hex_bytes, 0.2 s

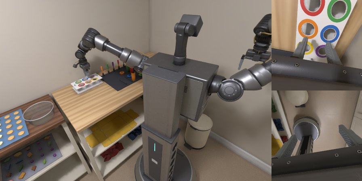R 685 482 811, 0 100 0, 78 0 -63, 110. L -485 645 1154, 0 100 0, -66 0 75, 46. Base. Camera 754, -4 59 81, 100 7 0

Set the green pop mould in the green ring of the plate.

8008008008008008000006487B574F80380D9367CF800800800
